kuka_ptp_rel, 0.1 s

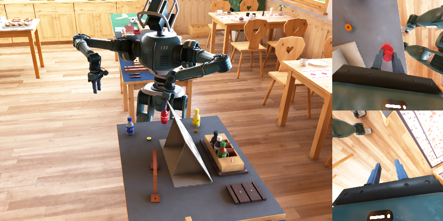R joints 117 74 -118 127 -85 84 -40, 349 -303 1061, 0 1 -100, 100 1 0, 38. L joints 104 48 -120 136 -97 58 0, 302 126 993, 1 -20 -98, -100 -6 0, 24. Torso joints 484. Base. Camera 1947 680 1904, -84 -28 -47, -32 95 1

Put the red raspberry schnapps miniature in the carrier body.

R: PTP_REL {A1 -0.05, A2 0.10, A3 -0.04, A4 -0.13, A5 -0.02, A6 -0.05, A7 -0.21}
L: PTP_REL {A1 2.92, A2 4.93, A3 0.48, A4 0.27, A5 3.12, A6 3.10, A7 -1.62}
L: GRIP(0.0)
